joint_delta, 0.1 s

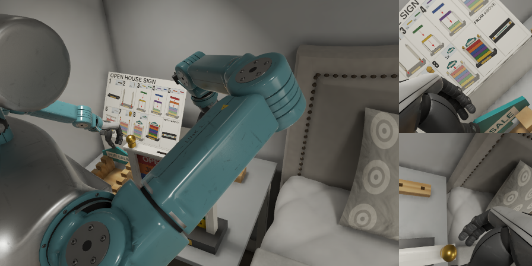R joints 120 15 -112 92 98 -78 101, 477 -49 1131, -30 16 -94, 83 -45 -34, 42, tips 15 18 124, 24 75 125, 6 76 125. L joints 76 67 -109 81 43 -26 65, 514 487 883, 4 1 -100, -97 -23 -4, 15, tips 15 -32 124, 24 -62 126, 6 -62 125. Torso joints 389. Base. Camera -51 -478 1613, 63 55 -55, 63 -78 -6

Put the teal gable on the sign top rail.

R500500500500500500500501t500500500i500500500m500500500 L493496503495493503506499t500500500i500500500m500500500 B500500500
